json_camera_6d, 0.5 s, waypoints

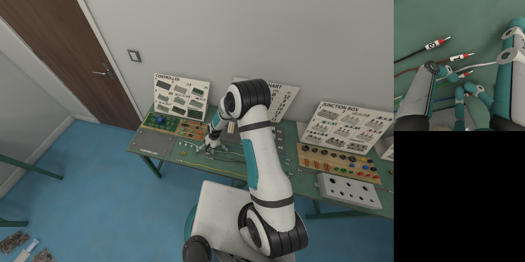R 102 117 1009, 0 55 83, -4 -83 55, 19, tips 0 -17 133, 112 -36 130, 10 14 133, -10 14 133, -112 -36 130. Base. Camera 1760, 0 -55 -83
{"arm": {"position": [0.102, 0.117, 1.009], "rotation": [-0.999, 0.031, -0.026, -0.040, -0.833, 0.552], "gripper": 0.019, "thumb": [0.000, -0.017, 0.133], "index": [0.112, -0.036, 0.130], "middle": [0.010, 0.014, 0.133], "ring": [-0.010, 0.014, 0.133], "little": [-0.112, -0.036, 0.130]}, "base": [0.000, 0.000, 0.000]}

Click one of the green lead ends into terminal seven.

{"arm": {"position": [0.106, 0.104, 1.018], "rotation": [-0.999, 0.030, -0.025, -0.039, -0.833, 0.552], "gripper": 0.018, "thumb": [0.000, -0.017, 0.132], "index": [0.114, -0.037, 0.128], "middle": [0.010, 0.014, 0.133], "ring": [-0.010, 0.014, 0.133], "little": [-0.113, -0.036, 0.129]}, "base": [0.000, 0.001, 0.001]}
